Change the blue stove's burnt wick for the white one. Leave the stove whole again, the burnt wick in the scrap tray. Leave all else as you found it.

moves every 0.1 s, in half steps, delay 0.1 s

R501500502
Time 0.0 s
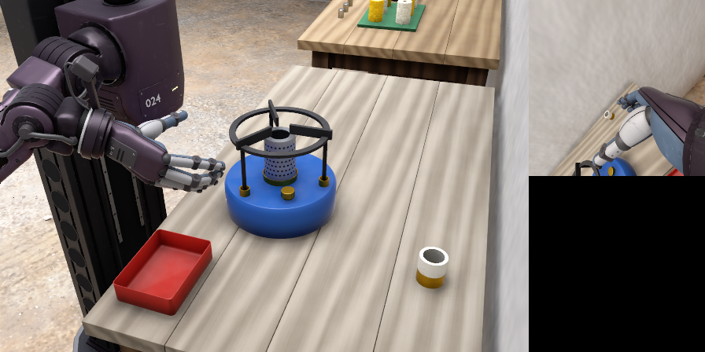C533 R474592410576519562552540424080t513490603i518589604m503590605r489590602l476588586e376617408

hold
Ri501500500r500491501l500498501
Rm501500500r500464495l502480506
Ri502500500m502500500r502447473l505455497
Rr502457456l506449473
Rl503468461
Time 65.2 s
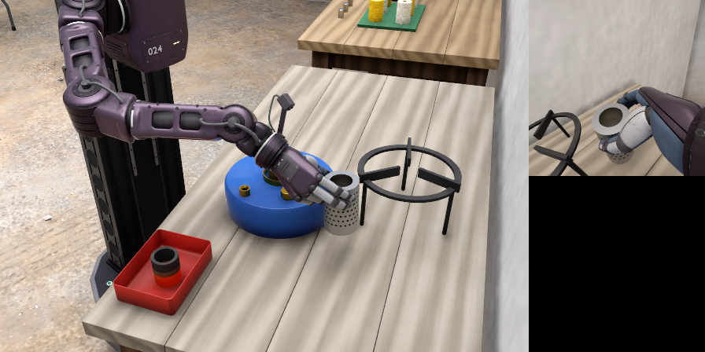C533 R524629444577560522527500404053t513507605i520572605m505573605r492534550l482533545e416605470

R457416565500490503500r500500498l500501498e449462484
R456418568501490501500e451462487
R453426571500490503500e454464490
R449438578499488501500i500490500r499501499l500501499e454472493
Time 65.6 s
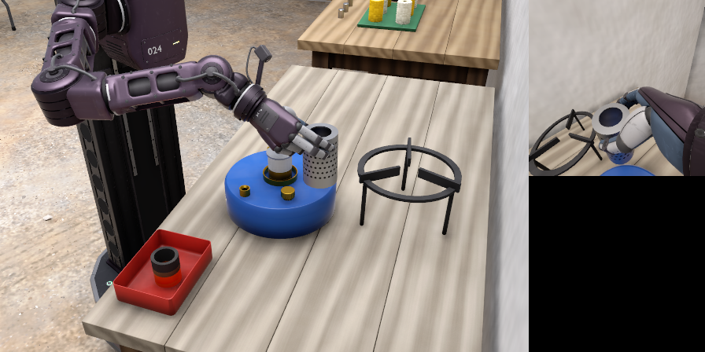C533 R515613456575561526532500405053t513507605i520573605m505573605r492534548l482534543e407597467

R444462582499488501500e451484496
R444490582500488503500e453496499
R452510569500488503500e460504501
R466518552r500501499e469510501
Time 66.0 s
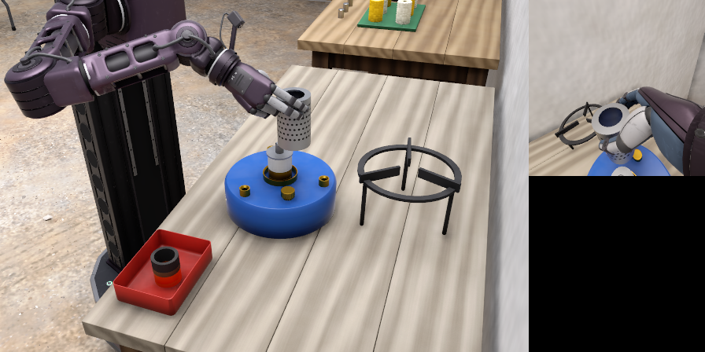C533 R504607471572562530539500408053t513507605i520573606m505573605r491535548l482535542e398596467

R481518533501494501500e479508500
hold
hold
hold
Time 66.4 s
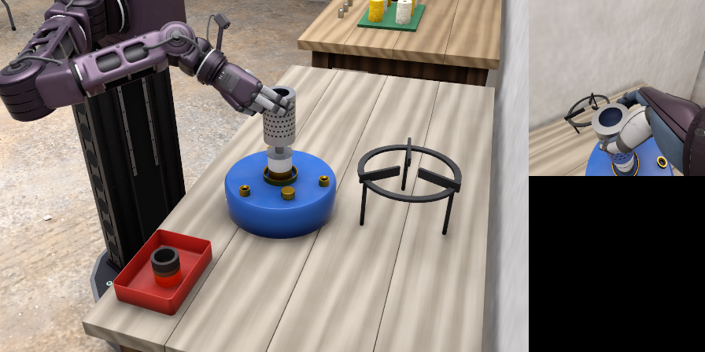C533 R501610477570563533542500409053t513507605i520573606m505573605r491535547l482535542e396597467

R500514503
R500532503
R500546503
R500552503
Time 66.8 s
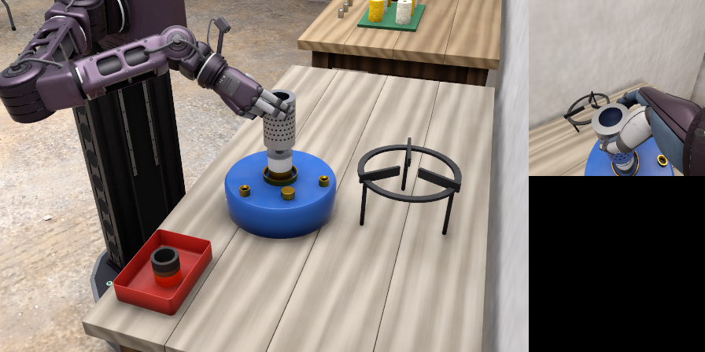C533 R501615477570563533543501409053t513507605i520573606m505573605r491535547l482535542e395600467

R500554503
R501552504
R501548504
R501540504e498516504
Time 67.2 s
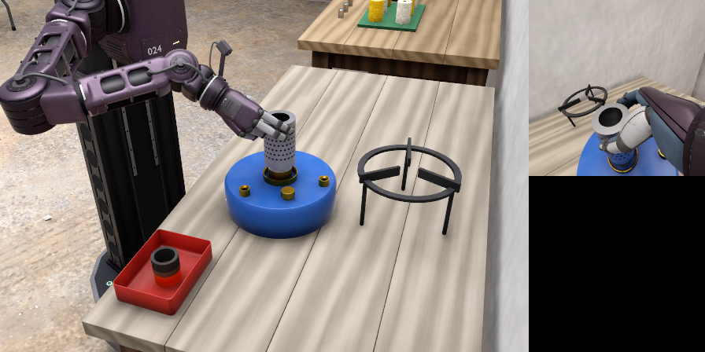C533 R501626477570563533542501409053t513507605i520573606m505573605r491535547l482535542e395606468

R500532503499502501500e500512503
R500522503t503522497i499490499r500501500e499508501
R500512503
hold
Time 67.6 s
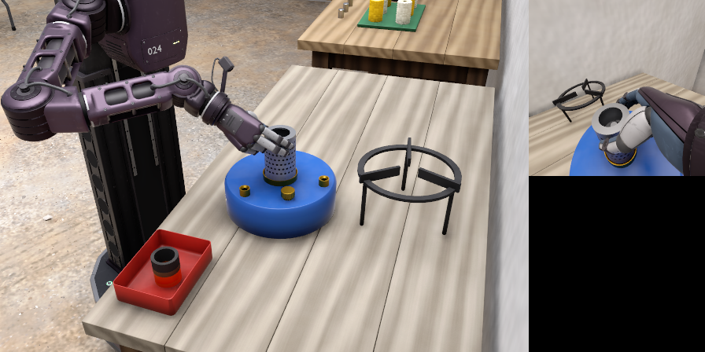C533 R501631477570563532542500409053t514507605i520572605m505573605r491536547l482535542e395607469

hold
Rt501516499i499493500m499491499
R501494501t500506500i500498500m500497500
R501476501t500499500i500501500m500501500
R503458503t500497500i500503500m500503500
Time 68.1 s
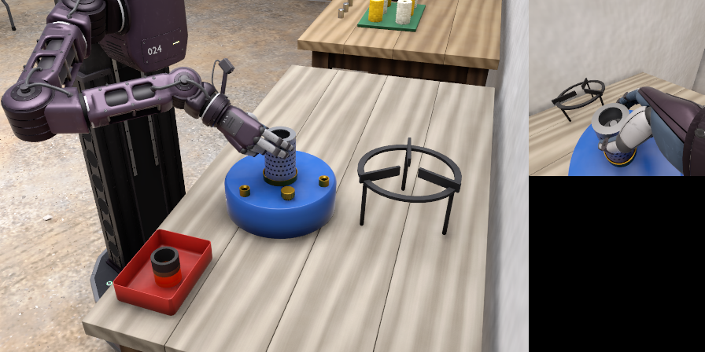C533 R501630477570563532542500409055t513506605i520574605m505574605r491536547l482535542e395607469

R513448499t500495500i500505500m500505500
R533450495498502504500t500489500i500510500m500511500r500498502l500499503
R565468485497504508500t499491500i500507500m500508500r500499502
R592490477495506512500t499496500m500504500r500498506l501498505e597482504
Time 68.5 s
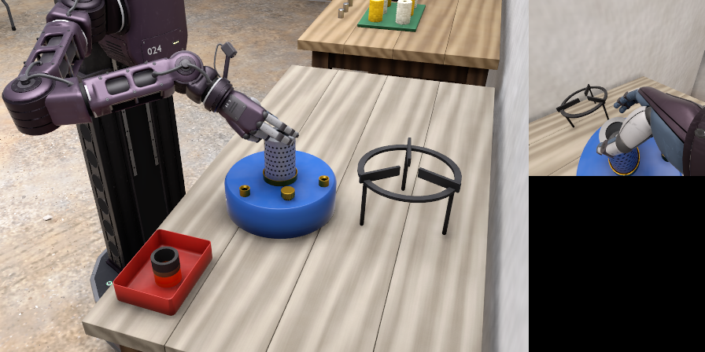C533 R505621476570565531541500409072t513497605i520582605m505582606r492535548l482535544e403602468

R606506475494508514500r500499504l500499502e611486514
R611510474494510514500t500501500l501498503e620484524
R612516473494510514500r500500502e618486534
R611524471494510514500
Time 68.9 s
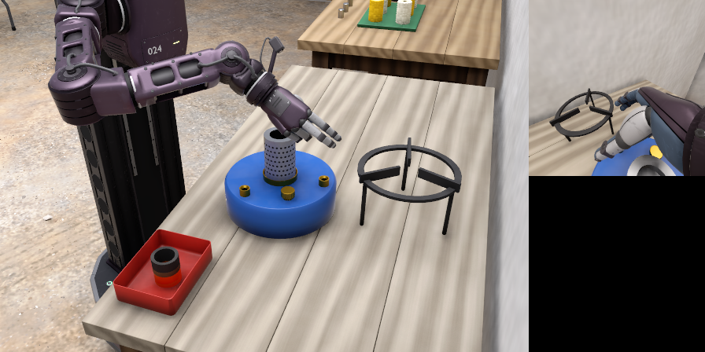C533 R529623469564573525536501407075t513496605i520583605m505583605r492534553l482532548e426599472

R605532474494508514500r500500502l500500501
R592534477492508512500r500500502
R570532483494506508500
R547524490497504505500l500501501
